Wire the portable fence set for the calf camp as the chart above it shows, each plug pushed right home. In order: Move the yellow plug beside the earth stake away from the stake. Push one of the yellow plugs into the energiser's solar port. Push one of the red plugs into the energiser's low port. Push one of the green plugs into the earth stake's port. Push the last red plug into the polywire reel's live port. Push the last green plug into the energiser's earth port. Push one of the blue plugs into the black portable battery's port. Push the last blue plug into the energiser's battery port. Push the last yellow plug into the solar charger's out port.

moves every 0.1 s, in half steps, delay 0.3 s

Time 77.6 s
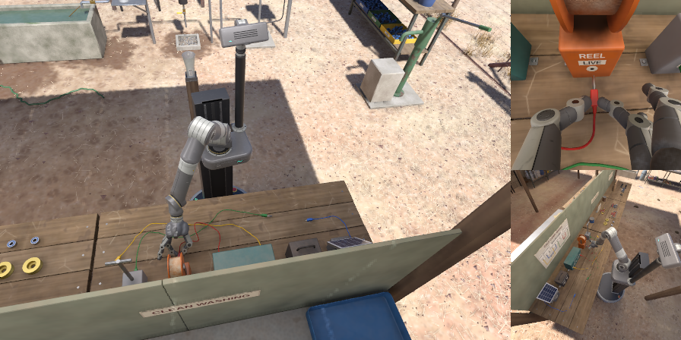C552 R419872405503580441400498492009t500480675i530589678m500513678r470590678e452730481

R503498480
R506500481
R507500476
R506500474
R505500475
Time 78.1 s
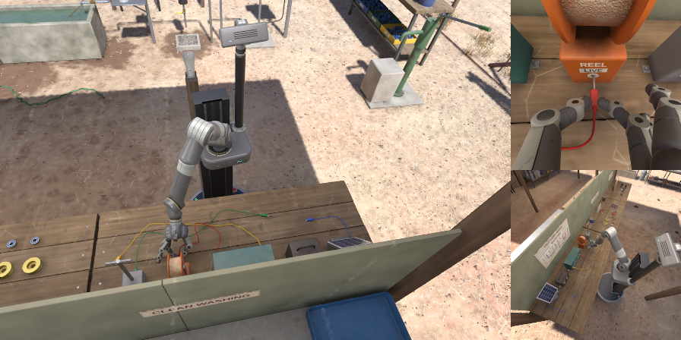C552 R420871401505581441401498488009t500480675i530594677m500513678r470594677e450731480

R506500477t500518492i500501499m500474487r500501499e494506494
R506500474t500521490m500469483
R507500471t500524489m500465480
R507502471t500527487m500461476
R505500475t500529485m500457472
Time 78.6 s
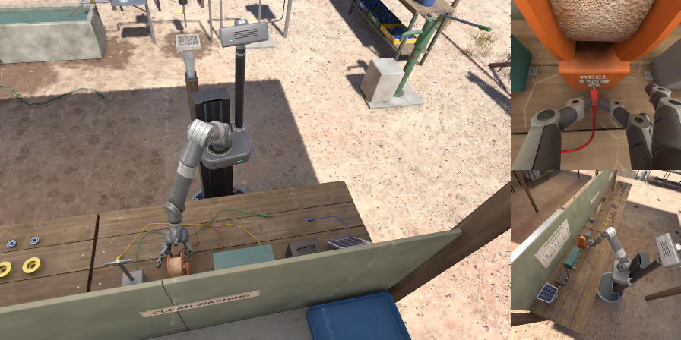C552 R421872396505581441401497488008t500481675i530594677m500513677r470594677e450733478

Rt500530484m500455470
R503500485
R500498496
R498498501
R500498500
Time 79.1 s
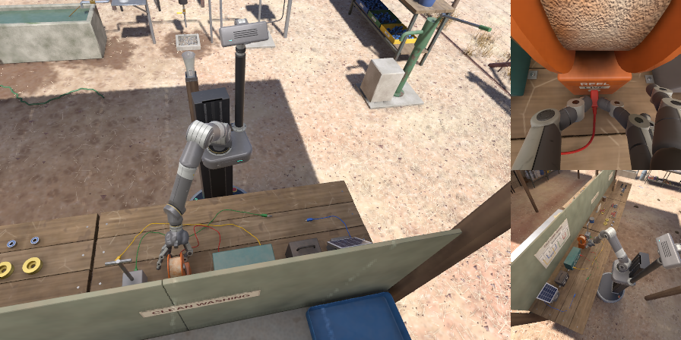C552 R422872394505581442401497488007t500482675i530595676m500512677r470595676e450734478

R500498500
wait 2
Rt500516494m500475488
Rt500501500m500499500
Rt500499500m500501500
Rt500498500m500502500
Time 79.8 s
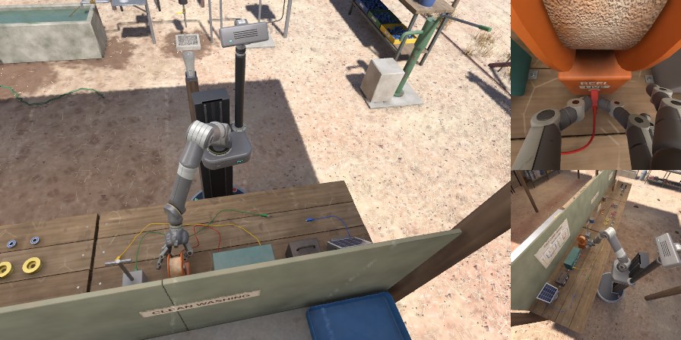C552 R422872394505581441401498488008t500481675i530595676m500512677r470595676e450733478

Rt500497499m500503499
R500500500t500496499
hold
Rt500498500i500509496m500505500r500508496
R499490507t500500501i500519490m500505501r500517491
R497474520t500500501i500520489r500517490
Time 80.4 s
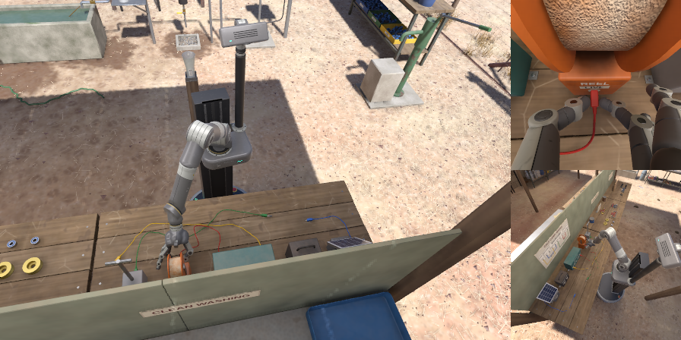C552 R422871394505580441401498488016t500477675i530595676m500516677r470595676e450733478

R505460534500498500500t500498501i500517488m500505501r500516489
R524452544500494500500i500512491r500514489
R550452551500490500500i500509493r500511492
R576454557499486498500i500506495r500507495
R593460564499478498500r500504497
